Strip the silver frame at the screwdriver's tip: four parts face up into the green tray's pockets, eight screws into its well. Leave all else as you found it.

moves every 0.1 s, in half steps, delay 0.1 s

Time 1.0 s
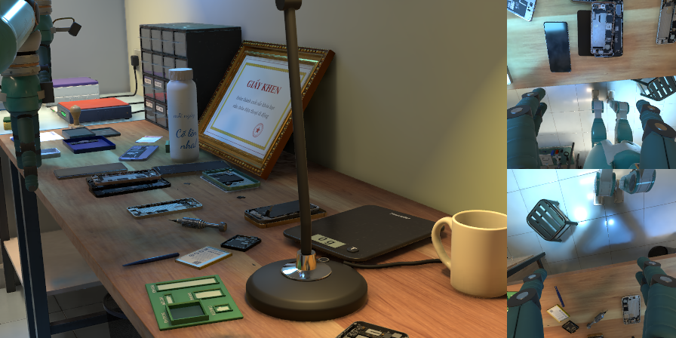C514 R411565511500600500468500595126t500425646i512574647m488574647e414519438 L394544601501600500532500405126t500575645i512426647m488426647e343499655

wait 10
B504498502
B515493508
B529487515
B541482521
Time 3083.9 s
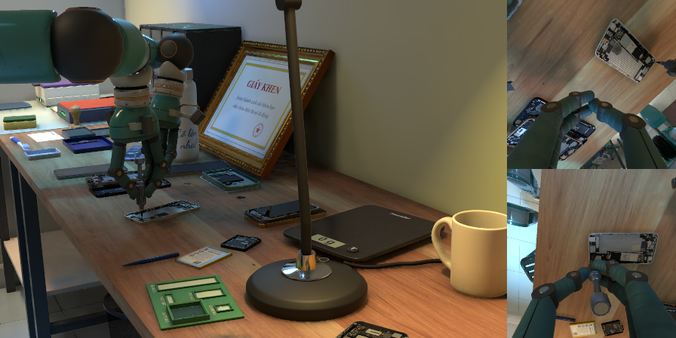C514 R447583541500600500571500570004t500490645i512509646m488511645e448515467 L450583581481595477467471410000t500504644i512496646m488495646e388524608

R500502498
hold
R500500500
R500498500
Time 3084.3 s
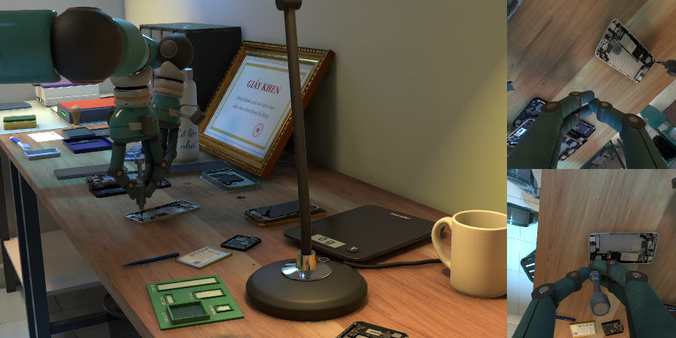C514 R447583541500600500571500570004t500490644i512509646m488511645e448515467 L450583581481595477467471410000t500504644i512496646m488495646e388524608

R500496500
R500492500t500514493i500491496m500485493
R500488500t500513494m500486494
R500486500500494500500
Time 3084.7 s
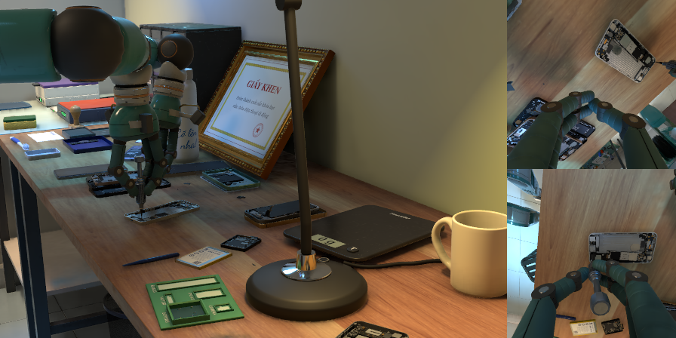C514 R447581541500600500571500570004t500489645i512509646m488511645e448515467 L450583581481595477467471410000t500504644i512496646m488495646e388524608

R500492498500470500500
R498498498500442500500
R498500498498428500500e500494500
R500500498498430500500
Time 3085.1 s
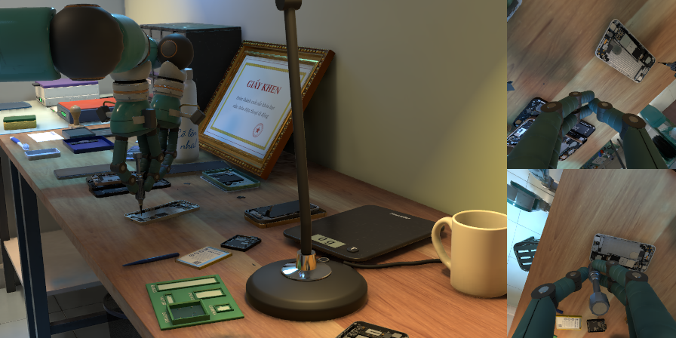C514 R447580540500600500542500591004t500489645i512509646m488511645e448514466 L450583581481595477467471410000t500504644i512496646m488495646e388524608

R500500500500456500500t500515493
Rt500514493
hold
hold
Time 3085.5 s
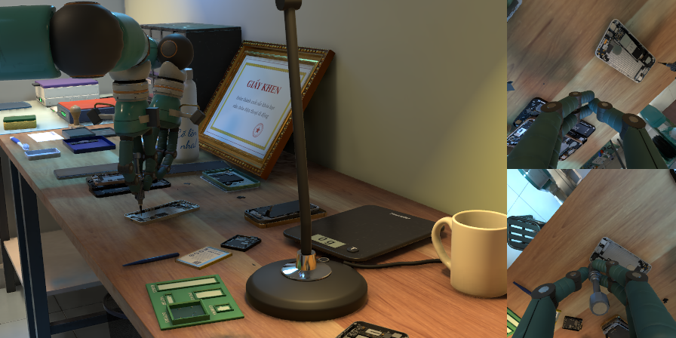C514 R447580540500600500524500597004t500489645i512509646m488511645e448514466 L450583581481595477467471410000t500504644i512496646m488495646e388524608

R500500500500544500500
R500500502500586500500
R500500502500604500500t500515493e500496502
R500500502500606500500t500517491i500489495m500484492
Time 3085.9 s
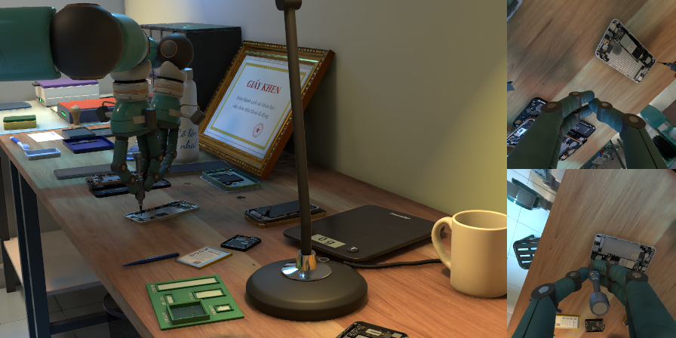C514 R447580541500600500567500574004t500489645i512509646m488511645e448514467 L450583581480595477467471410000t500504644i512496646m488495646e388524609

R502500502500606500500t500520490i500487494m500482492
R503500504500606500500t500520489m500481491
R502500502500606500500e500496502
R502500502500606500500
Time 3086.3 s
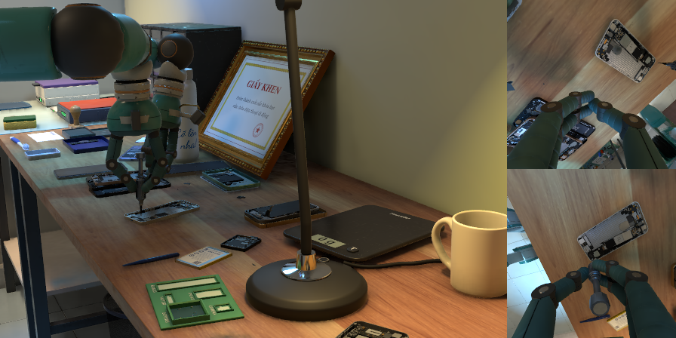C514 R447580541500600500599500515004t500489645i512509646m488511645e448514467 L450583581481595477467471410000t500504644i512496646m488495646e388524609

R504498499500606498500
R504498499500608498500
R502500500502608500500e500498498
R502502500502598500500
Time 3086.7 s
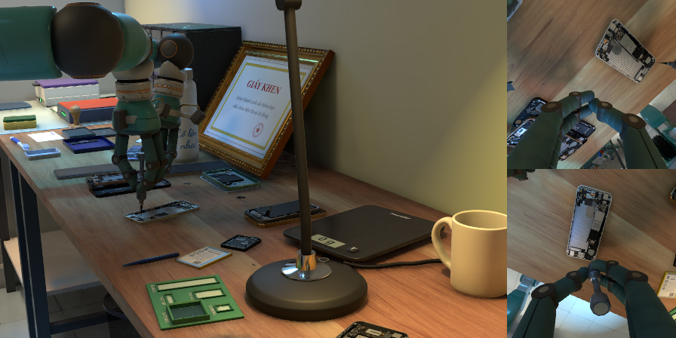C514 R448580541500600500580500440004t500490644i512509646m488511645e448514467 L450583581481595477467471410000t500504644i512496646m488495646e388524609

R502504498500562500500
R502510498
R502510500500504500500t500518491i500488495m500483492
R500510500t500513494i500492497m500486494
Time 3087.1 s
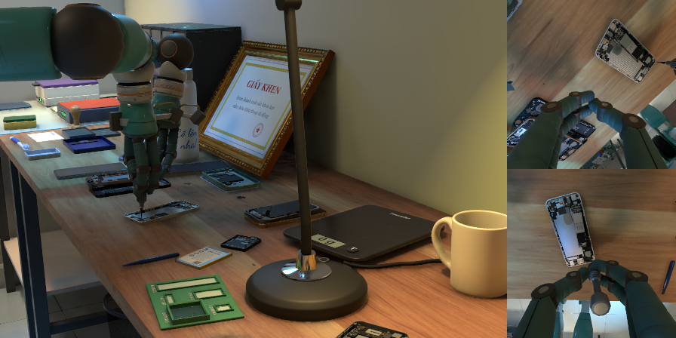C514 R448582541500600500553500415004t500490644i512509646m488511645e448514467 L450583581481595477467471410000t500504644i512496646m488495646e388524609

hold
R500504500t500514494
R500504500
hold
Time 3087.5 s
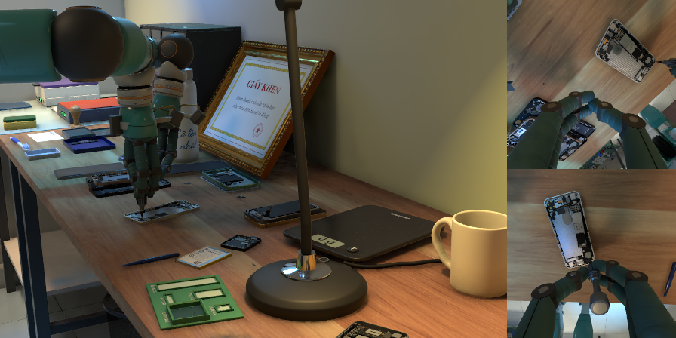C514 R448583541500600500553500415004t500489645i512509646m488511645e448515467 L450583581481595477467471410000t500504644i512496646m488495646e388524609

R500504500t500515493i500491496
Rt500517491i500489495m500484493
Rt500519490i500487494m500482492
Rt500520489m500481491
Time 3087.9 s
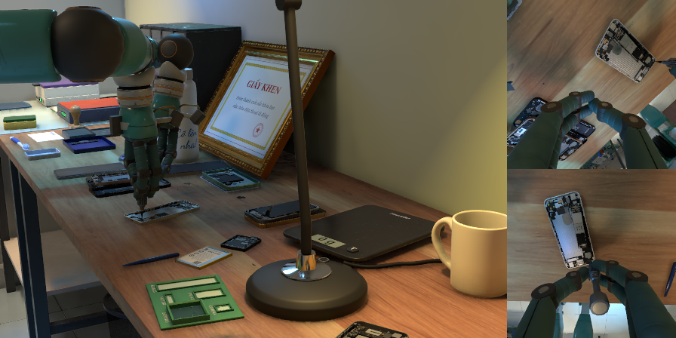C514 R448583541500600500553500415004t500489645i512509646m488511645e448515467 L450583581481595477467471410000t500504644i512496646m488495646e388524609

Ri500487494
hold
R500500498
R500496498
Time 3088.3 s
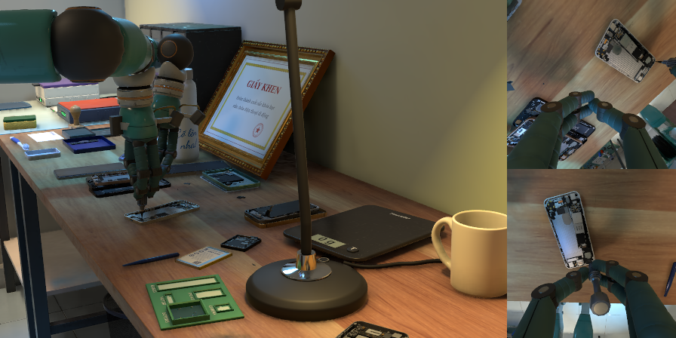C514 R448583541500600500553500415004t500490644i512509646m488511645e448515467 L450583581481595477467471410000t500504644i512496646m488495646e388524609

R500494500
R500496500t500515493i500491496m500485493
R500500500t500513494i500492497m500486494
R500504500
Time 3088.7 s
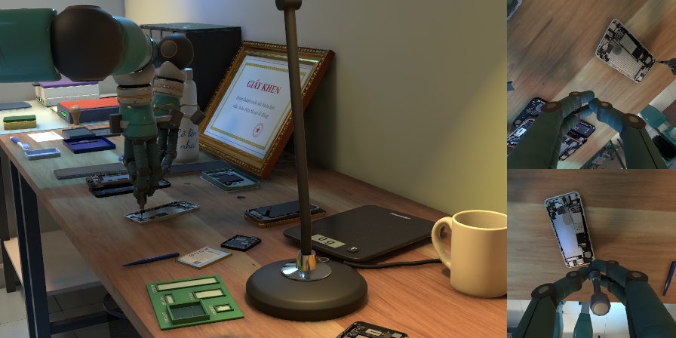C514 R448582541500600500553500415004t500489645i512509646m488511645e448515466 L450583581481595477467471410000t500504644i512496646m488495646e388524609

R500504500
R500504500
R500504500
hold
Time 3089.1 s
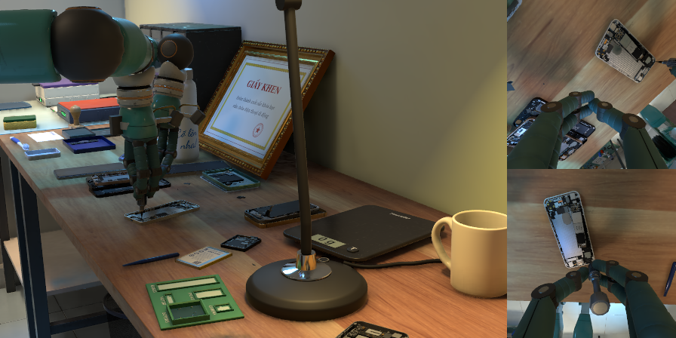C514 R448583541500600500553500415004t500489645i512509646m488511645e448515467 L450583581481595477467471410000t500504644i512496646m488495646e388524609

R500504500t500516492i500490495m500485493
Rt500518491i500488495m500483492
Rt500520489i500486494m500481491
hold
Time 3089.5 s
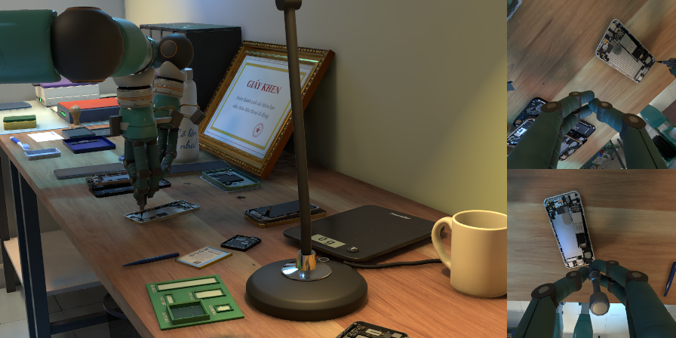C514 R448583541500600500553500415004t500489645i512509646m488511645e448515467 L450583581481595477467471410000t500504644i512496646m488495646e388524609

R500504500500496500500i500487494
R500504500500470500500
R498504500500442500500
R498504500500418500500e500496500
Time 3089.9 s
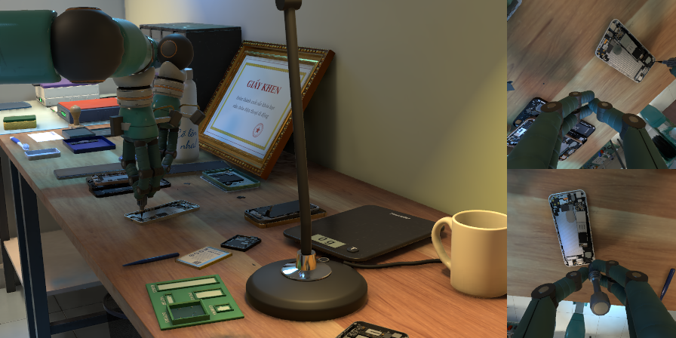C514 R448583541500600500569500428004t500490644i512509646m488511645e448515467 L450583581481595477467471410000t500504644i512496646m488495646e388524609

R498504500498402500500
R498504500498396500500
R496504501500396500500
R496504499500396500500e500498498
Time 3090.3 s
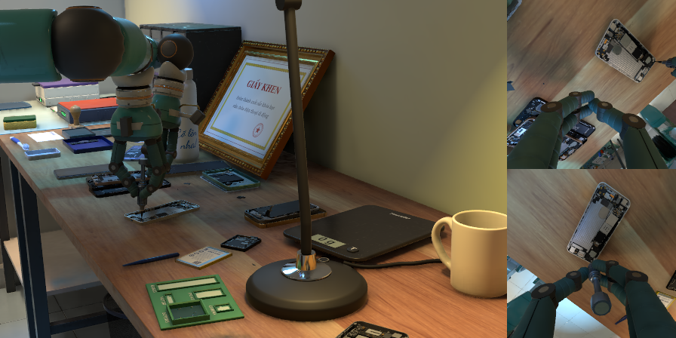C514 R447583541500600500600500492004t500490644i512509646m488511645e448515467 L450583581481595477467471410000t500504644i512496646m488495646e388524609

R497504496500396500500 Lt500498500i500502499
R497504496500396500500
R498504498500402502500 Lt500499500
R500504498498438500500
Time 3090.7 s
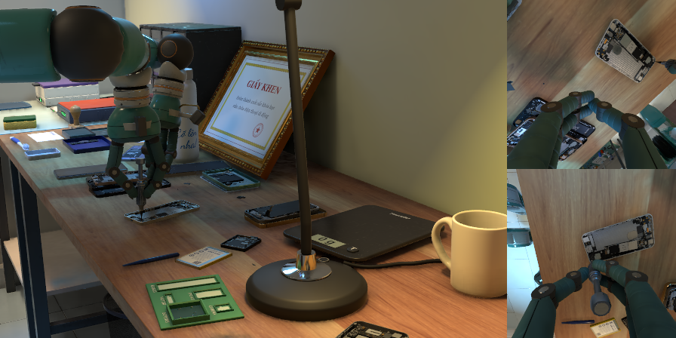C514 R447583541500600500584500555004t500490644i512509646m488511645e448515467 L450583581481595477467471410000t500504645i512496646m488495646e388524608

R500504498498476500500
Lt500499499
hold
hold
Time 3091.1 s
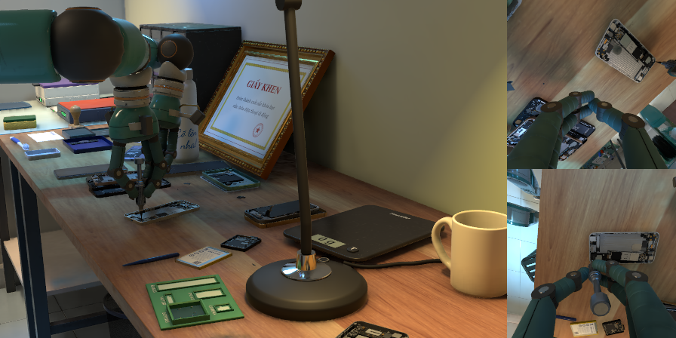C514 R447583541500600500571500570004t500490644i512509646m488511645e448515467 L450583581481595477467471410000t500504644i512496646m488495646e388524608

R500504498500472500500e500494500
R500504498500440500500
R500504498500416500500
R499504496500404500500
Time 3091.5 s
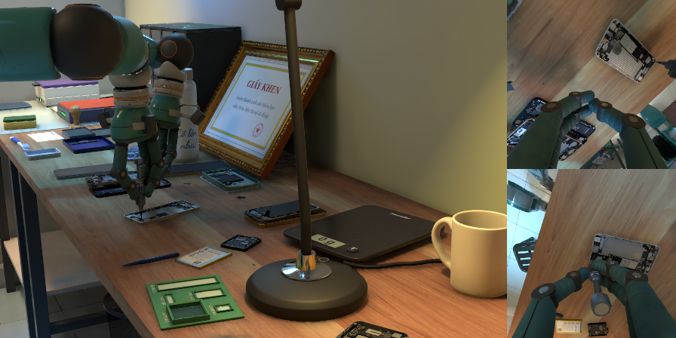C514 R447583540500600500549500587004t500490644i512509646m488511645e448514467 L450583581481595477467471410000t500504644i512496646m488495646e388524608

R499504496500398500500e500498498
R501504496498396500500
R502504498498394500500
R502504498500394500500
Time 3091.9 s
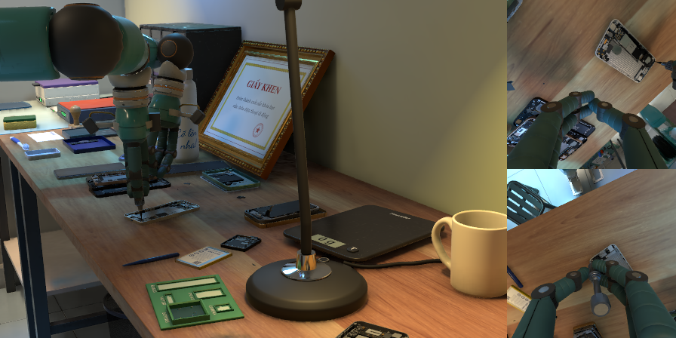C514 R447583540500600500467500594004t500490644i512509646m488511645e448514466 L450583581481595477467471410000t500504644i512496646m488495646e388524608

R502504498500396500500e500498498
R502504498498404500500
R502504498498438500500
hold
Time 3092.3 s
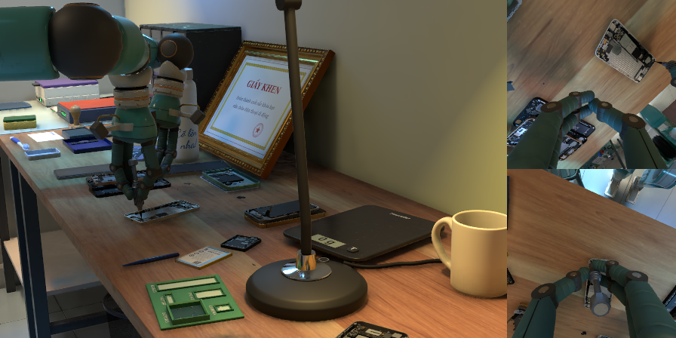C514 R447583539500600500419500558004t500490644i512509646m488511645e448514466 L450583581481595477467471410000t500504644i512496646m488495646e388524608

hold
R500504500
R500504500500500500500
hold
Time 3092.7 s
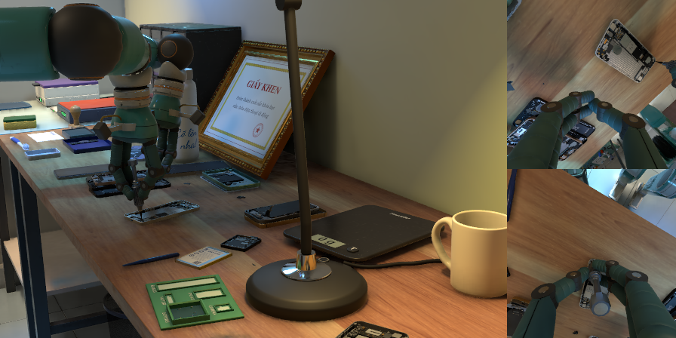C514 R447583539500600500416500554004t500490644i512509646m488511645e448514465 L450583581481595477467471410000t500504644i512496646m488495646e388524608

hold
Li500501500
hold
R500502500
R500496500
R500494500
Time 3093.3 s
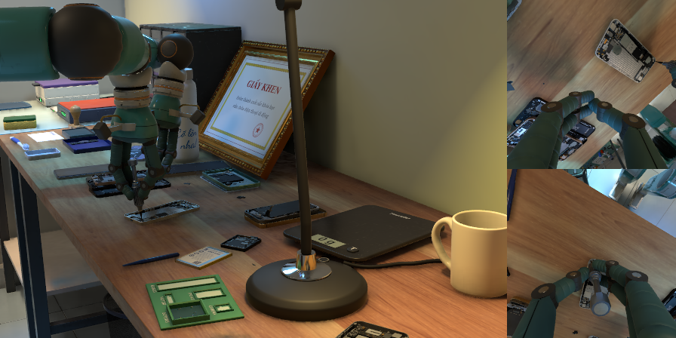C514 R447583539500600500416500554004t500490644i512509646m488511645e448514465 L450583581481595477467471410000t500504644i512496647m488495646e388524608

Rt500517492i500489495m500483492
R500500500t500513494i500492497m500486494
R500502500
R500504500
